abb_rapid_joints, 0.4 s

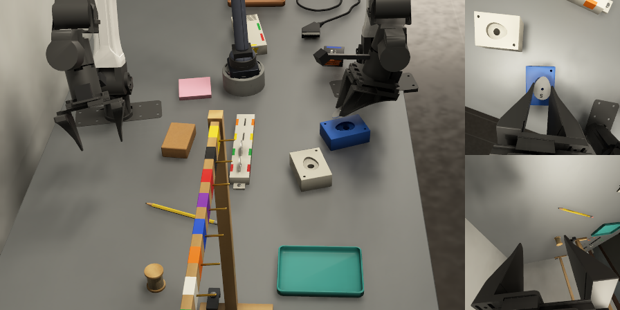R joints -9 -20 122 47 78 -9, 329 -316 132, 53 12 -84, -8 99 9, 75. L joints 9 -24 138 59 73 99, 240 180 79, 8 -30 -95, -100 0 -8, 29. Camera 1536 -148 1046, -77 5 -63, 11 99 -5
T_ROB_R: MoveAbsJ [-9.3,-20.3,122.0,47.3,78.3,-9.0], vmax, fine, tool0;
T_ROB_R: g_MoveTo 75.0;
T_ROB_L: MoveAbsJ [8.8,-24.0,138.1,58.6,73.2,99.3], vmax, fine, tool0;
T_ROB_L: g_MoveTo 29.0;

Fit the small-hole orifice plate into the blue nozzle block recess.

T_ROB_L: MoveAbsJ [6.0,-24.6,138.6,60.3,73.4,105.9], vmax, fine, tool0;
T_ROB_L: g_MoveTo 25.7;
